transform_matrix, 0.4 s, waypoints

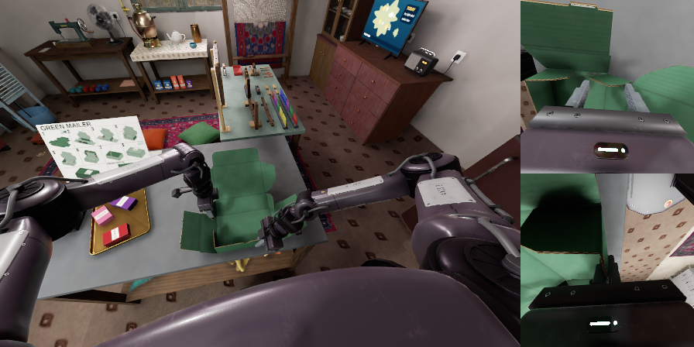R 326 -60 819, 5 50 -86, -100 8 -1, 3. L 496 94 878, 1 0 -100, 100 -8 1, 64. Base. Head -15 52. Camera 121 -8 1521, 60 -17 -78, -26 -97 1
right matrix: -0.070 -0.996 0.047 0.326 -0.861 0.084 0.501 -0.060 -0.504 -0.005 -0.864 0.819; gripper: 0.003
left matrix: 0.080 0.997 0.007 0.496 0.997 -0.080 0.002 0.094 0.003 0.007 -1.000 0.878; gripper: 0.064
base: 0.000 0.000 0.000
head: -0.263 0.901

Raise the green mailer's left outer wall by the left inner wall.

right matrix: -0.074 -0.996 0.041 0.326 -0.862 0.085 0.499 -0.060 -0.501 0.001 -0.866 0.819; gripper: 0.000
left matrix: 0.072 0.997 0.003 0.459 0.997 -0.072 0.002 0.095 0.002 0.002 -1.000 0.870
